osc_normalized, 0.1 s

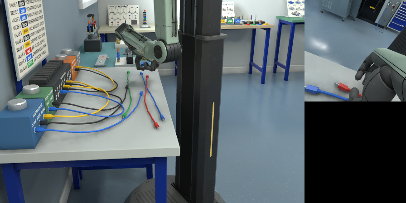R 6 -313 895, -6 -26 -96, -88 47 -7, 10, tips 22 36 129, 23 78 130, 8 52 89, -13 48 80. Base. Camera 734 1251 1357, -41 -84 -35, -90 44 -1

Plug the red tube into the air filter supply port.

[-0.012, -0.015, -0.023, 0.000, 0.000, 0.041, 0.83, 0.000, 0.000, 0.000, 0.000, 0.000, 0.000, 0.000, 0.000, 0.000, 0.000, 0.000, 0.000, 0.000, 0.000, 0.000]
